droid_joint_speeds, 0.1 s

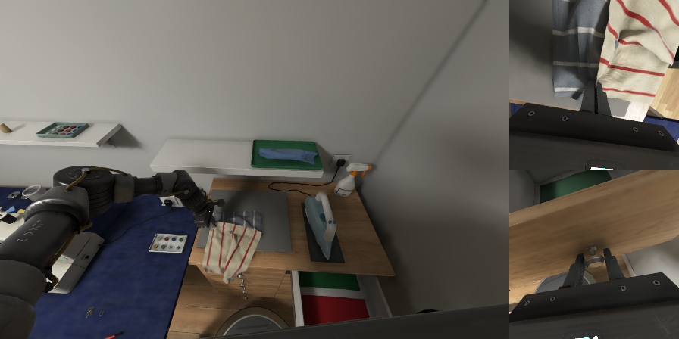R joints -41 20 -57 62 70 7 -126, 8 -330 748, 75 -22 -63, -25 -97 3, 35. L joints 74 22 -113 80 -49 -1 -131, 518 145 908, -4 -22 -98, -99 15 0, 2. Torso joints 936. Base. Head -5 45. Camera 134 -8 1634, 70 -6 -71, -9 -100 0

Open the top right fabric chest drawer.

[-0.01, -0.02, 0.01, -0.04, 0.01, 0.03, 0.02, 0.77, 0.00, 0.00, 0.00, 0.00, 0.00, 0.00, 0.00, 0.97, 0.000, 0.000, 0.000, 0.00, 0.00, 0.00]
